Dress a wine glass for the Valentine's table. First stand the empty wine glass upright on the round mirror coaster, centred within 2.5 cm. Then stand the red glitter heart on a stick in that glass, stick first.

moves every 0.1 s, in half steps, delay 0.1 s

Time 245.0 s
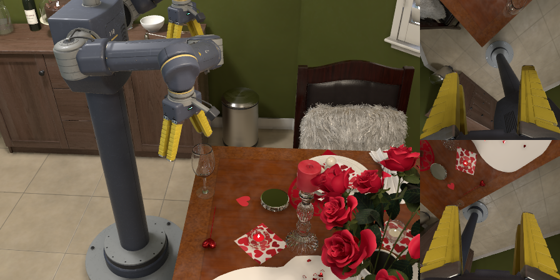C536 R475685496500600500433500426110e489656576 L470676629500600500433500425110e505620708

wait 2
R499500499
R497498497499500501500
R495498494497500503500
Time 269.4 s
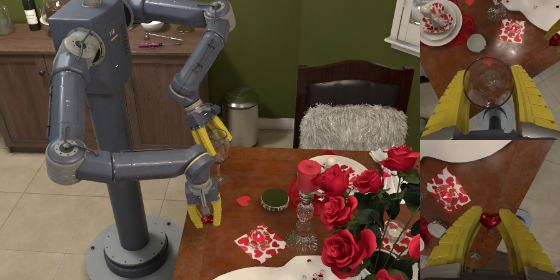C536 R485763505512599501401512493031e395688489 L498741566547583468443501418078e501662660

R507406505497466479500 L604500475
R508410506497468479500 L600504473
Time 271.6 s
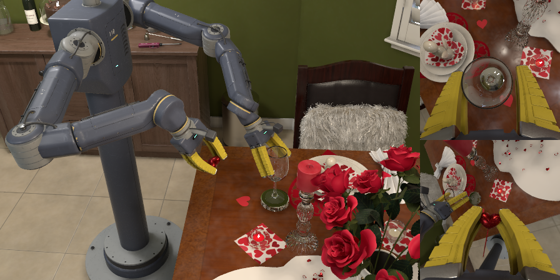C536 R493712510553584508443542429031e378672486 L544753554547582468443500418096e497681654

R512492508497496497500 L500486500
R525482518495490491500 L500468500
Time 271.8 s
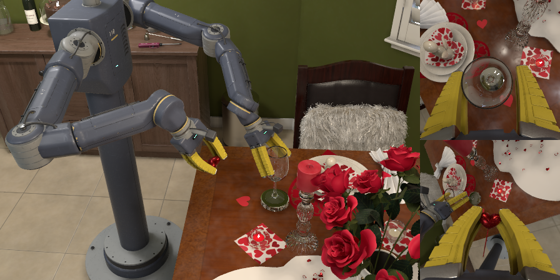C536 R493712510553584508443542430031e378672486 L544753554547582468443500418096e497681654

R548468535491484487500 L500442500
R566456548487480482500 L500420500
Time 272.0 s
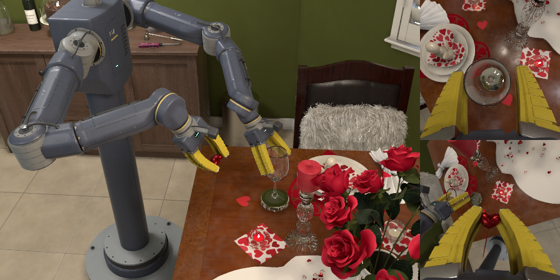C536 R496711512555583508447543427031e380673486 L544750554547582468443500418096e498679655

R580452557484476480500 L500406500
R582452560483474475500 L501402504e509438513
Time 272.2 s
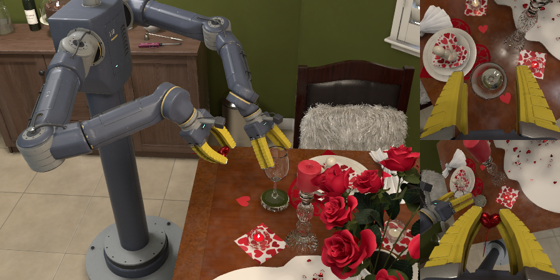C536 R502706516559580509455542421031e386675486 L544742554547582468443500418096e499673656

R584454559481474474500 L503410519e516444526
R585460560480476475500 L508428539
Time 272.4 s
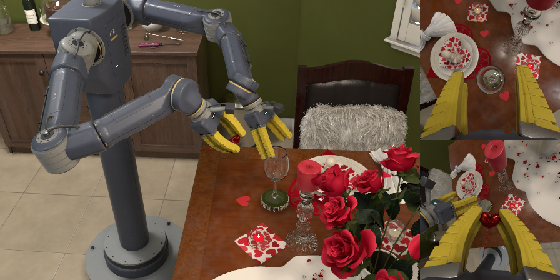C536 R511701523564576510466540415031e395678487 L544732555547582468443500418096e500667657

R585466563478476474500e578520520 L514450563
R584470561478478474500 L518470584
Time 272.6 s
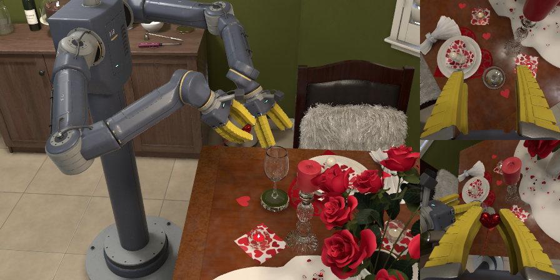C536 R520697529570571511477536410031e403681489 L545724558547582468443500418096e502661661

R584476561477478475500 L520482598
R585480560477480475500 L521488603
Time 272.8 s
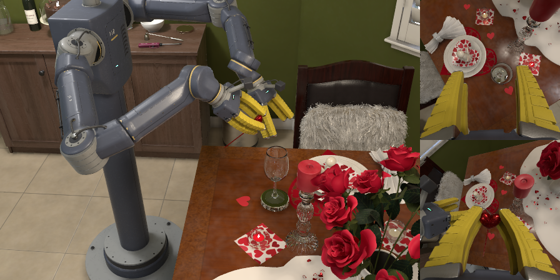C536 R529694535575565511488530405031e411682491 L547720567547582468443500418096e506657670

R585482560476482474500 L523490604
R582486560476482474500 L523488604e524488603
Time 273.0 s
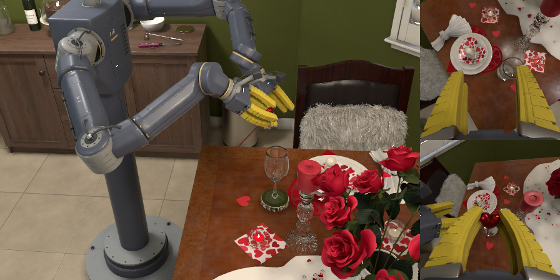C536 R538691542579560512498523403031e420685495 L549718577547582468443500418096e510655681

R580492560476482474500 L520490598
R574496554475486476500 L519490589
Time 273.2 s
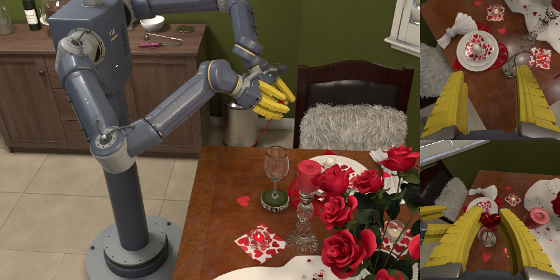C536 R547690548584553513506514401031e428688499 L551717588547582468443500418096e512653691

R556498541482490481500 L514494566
R537498526488494487500 L510496543
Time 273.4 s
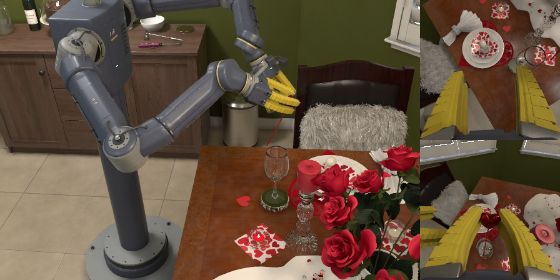C536 R555689554587547513513504401031e435692503 L553716598547582468443500418096e514652701

R517500509 L503498521
hold
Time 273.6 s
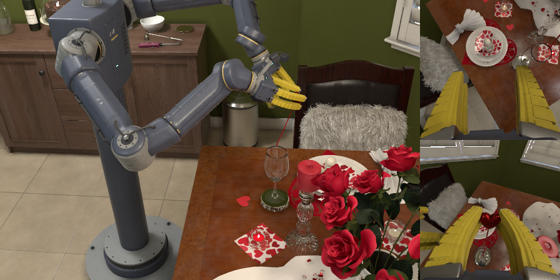C536 R559689557589543513515498401031e438693506 L554716603547582467443500418096e514651706

hold
hold
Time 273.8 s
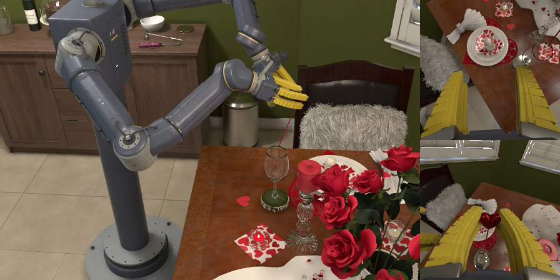C536 R560689557589543513515498401031e438694506 L554715604547582468443500418096e514651707

R499512499
R497526500
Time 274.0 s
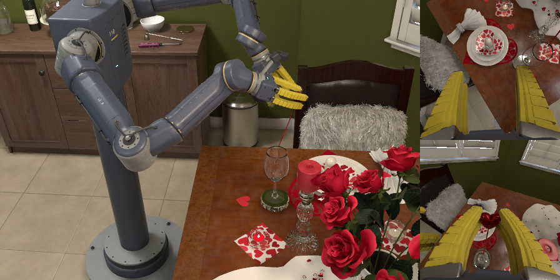C536 R560689557589543513515498401031e438694506 L554715604547582468443500418096e514651707

R496550498500498503500
R496568498
